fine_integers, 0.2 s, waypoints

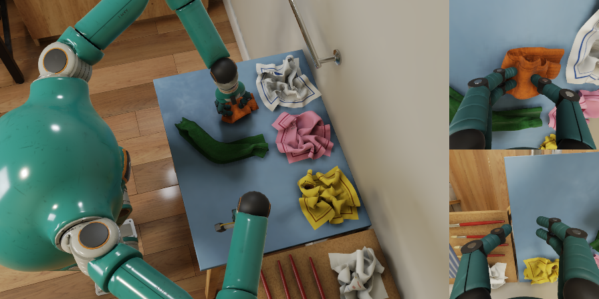R 429 -237 881, -1 0 -100, -1 100 0, 40, tips 0 -29 145, 12 28 147, -12 28 147. L 529 180 792, 21 1 -98, 98 4 21, 22, tips 0 20 146, 12 -19 146, -12 -20 146. Base. Camera 228 -532 2180, 15 38 -91, 96 -27 5
42908,-23719,88051,85,-31335,-59,4013,0,-2919,14524,1152,2821,14666,-1151,2787,14702,52902,18044,79189,20734,21508,2232,2211,0,1967,14570,1151,-1903,14649,-1151,-2004,14616,0,0,0

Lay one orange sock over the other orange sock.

42909,-23637,88019,84,-31334,-58,4109,0,-2985,14485,1152,2879,14651,-1152,2809,14687,53214,18002,79103,20510,21280,2620,1248,0,1364,14571,1152,-1404,14649,-1152,-1604,14616,-16,-6,-1
